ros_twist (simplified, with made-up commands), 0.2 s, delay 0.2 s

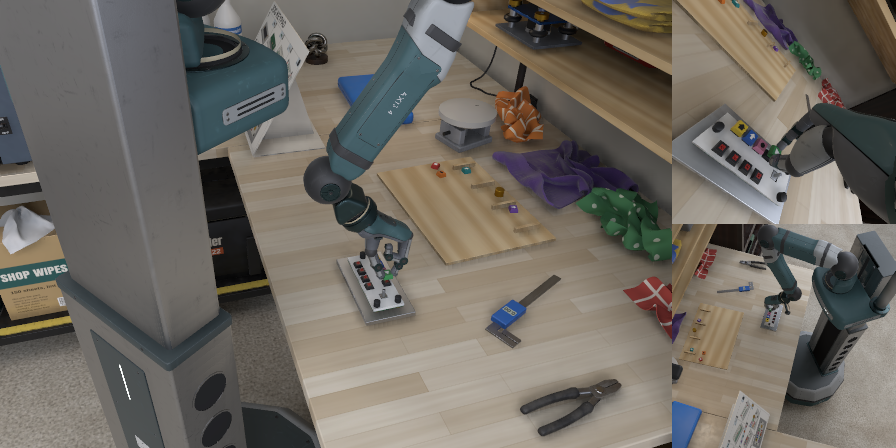R 276 -193 57, -6 -8 -100, 81 -59 0, 3, tips 15 35 124, 16 60 125, 7 45 62. Base. Camera -430 -616 761, 64 49 -59, 62 -79 2

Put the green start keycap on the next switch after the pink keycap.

twist: {linear: {x: -0.001, y: -0.004, z: -0.023}, angular: {x: 0.10, y: -0.07, z: -0.23}}
gripper: {position: 0.000}
thumb: {thumb_x: 0.000, thumb_y: 0.000, thumb_z: 0.000}
index: {index_x: 0.000, index_y: 0.000, index_z: 0.000}
middle: {middle_x: 0.000, middle_y: 0.000, middle_z: 0.000}
cmd_vel: {linear: {x: 0.000, y: 0.000}, angular: {z: 0.00}}
